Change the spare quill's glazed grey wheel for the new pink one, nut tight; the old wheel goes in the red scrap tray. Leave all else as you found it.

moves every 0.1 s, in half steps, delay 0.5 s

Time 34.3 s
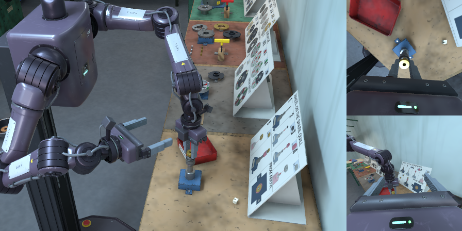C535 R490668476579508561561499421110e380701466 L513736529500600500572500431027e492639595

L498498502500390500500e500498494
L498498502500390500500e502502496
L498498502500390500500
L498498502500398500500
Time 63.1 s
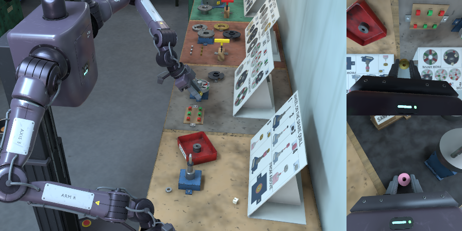C535 R502766434549579463440500420033e394685442 L525726612561579500514489598027e456638678

hold
R498480502
R498460506500496500500
R502444528500484500500
R505436556500474500500e491482489
R509438582500472500500
R512450595500474500500
R514458601500476500500
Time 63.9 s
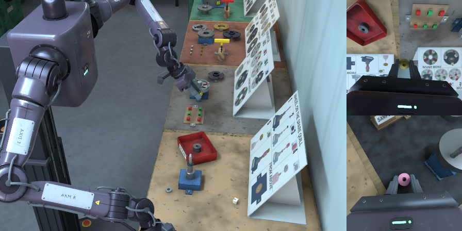C535 R502765434549579463440500420033e393685442 L525726612561579500514489598027e456638678

R515464605500476500500
R512466603500476500500e521532521
R510466604500478500500e524538527
R510464604500478500500e530540528
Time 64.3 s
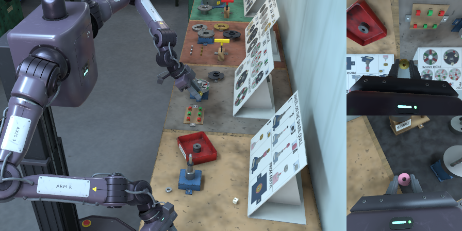C535 R504752445554579472454500411033e391680439 L525726612561579500514489598027e456638678

R510462604502478498500e536542534
R510462604502478500500e539548542
R510460602500478500500e545550551
R512458599500476500500e550552563
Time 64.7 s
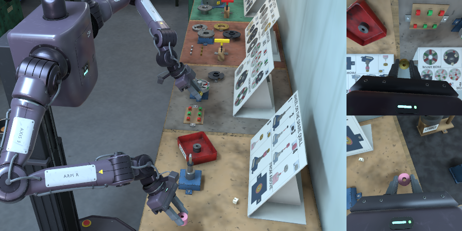C535 R507744467558579482471500404033e395685441 L525726612561579500514489598027e456638678

R510460602500476500500e551554575
R510462604502476500500e553548583
R510468602502476500500e553538581
R508486590500474500500e545520553
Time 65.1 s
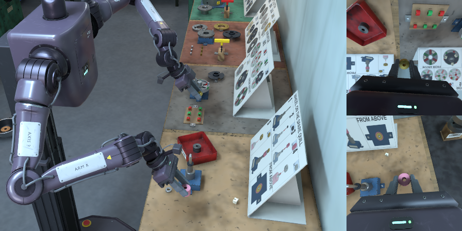C535 R510736490561579492487500401033e402694449 L525726612561579500514489598027e456638678

R505504576500474500500
R501514544502480500500
R499516516502486500500
R498510500
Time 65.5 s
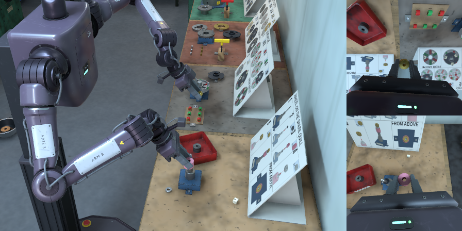C535 R513727513561579503505500400033e413704464 L525726612561579500514489598027e456638678

hold
hold
hold
hold
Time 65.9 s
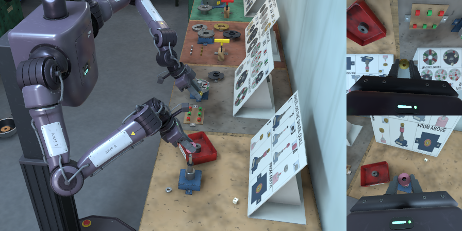C535 R515727530560579514523500403033e421706470 L525726613561579500514489598027e456638678

hold
R498500494
hold
hold
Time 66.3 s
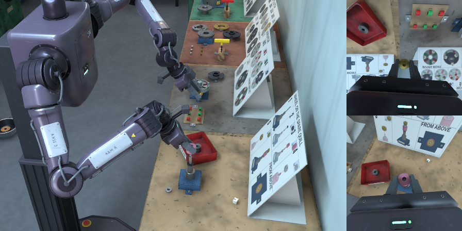C535 R515729530559579516526500403033e421705468 L525726612561579500514489598027e456638678

hold
R494508498
R492518499
R494522498
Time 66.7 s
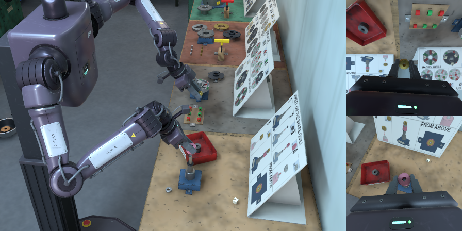C535 R515729530559579516526500403033e421705467 L525726612561579500514489598027e456638678

R498520498
R498520498
R498522500
R496528498
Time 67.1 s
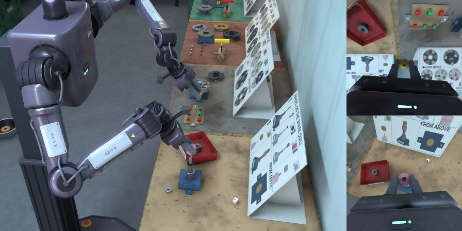C535 R515730530559579516526500403033e420705466 L525726613561579500514489598027e456638678

R498528498
R498524498
R496520498
R498512496
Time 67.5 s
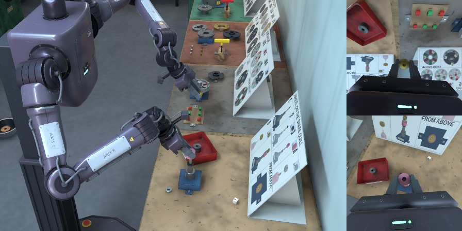C535 R515734530559579516526500403033e420702462 L525726612561579500514489598027e456638678

hold
hold
hold
R498502498500500500517
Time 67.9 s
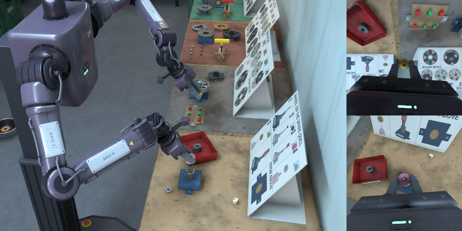C535 R515741530559579516526500403033e420700459 L525726612561579500514489598027e456638678

hold
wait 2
R498500498
hold
R494498498
